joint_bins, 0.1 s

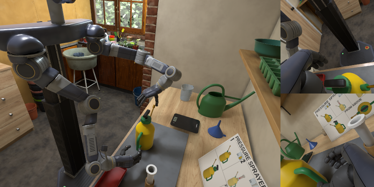R joints -31 41 121 49 19 -89 -56, 493 -49 137, 0 98 -21, 100 0 0, 45, tips 15 17 124, 21 77 125, 4 77 125, -12 78 122, -28 79 109. L joints 22 78 -81 53 107 -110 -119, 489 135 334, 0 -1 -100, 91 42 -1, 86, tips 15 4 124, 21 -97 126, 4 -97 125, -12 -98 122, -27 -98 106. Torso joints 751. Base. Camera 735 -578 855, -33 79 -51, 91 42 5

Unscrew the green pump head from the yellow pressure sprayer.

128 128 128 128 128 128 128 120 128 128 128 128 128 128 128 128 128 128 128 128 128 128 128 119 128 126 121 124 125 116 230 128 128 128 128 128 128 128 128 128 128 128 128 128 128 128 128 128 128 128
